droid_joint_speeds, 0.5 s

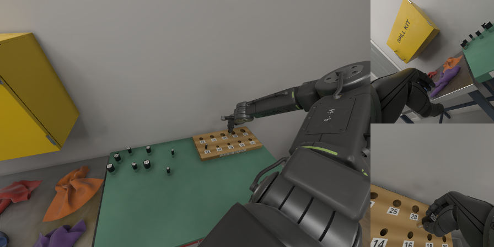R joints -4 109 -37 100 52 -33 91, 392 -605 954, 0 1 -100, 65 -76 -1, 13, tips 13 25 104, 21 50 106, 5 52 105, -9 36 47, -18 35 43. L joints -54 74 -26 143 -67 -63 111, 264 259 900, 50 0 -87, -87 0 -50, 39, tips 13 -14 105, 18 -66 105, 3 -65 105, -11 -65 102, -23 -67 92. Torso joints 783. Base. Head -40 40. Camera 116 -56 1463, 59 -49 -64, -64 -77 0

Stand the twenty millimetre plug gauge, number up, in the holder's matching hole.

[-0.01, 0.06, -0.24, -0.27, 0.27, 0.22, -0.07, 1.00, 0.000, 0.000, 0.000, 0.000, 0.000, 0.000, 0.000, 0.000, 0.000, 0.000, 0.000, 0.000, 0.000, 0.000, 0.000, 0.00, 0.00, 0.00, 0.00, 0.00, 0.00, 0.00, 0.51, 0.000, 0.000, 0.000, 0.000, 0.000, 0.000, 0.000, 0.000, 0.000, 0.000, 0.000, 0.000, 0.000, 0.000, 0.000, 0.000, 0.000, 0.000, 0.000, 0.00, 0.00]
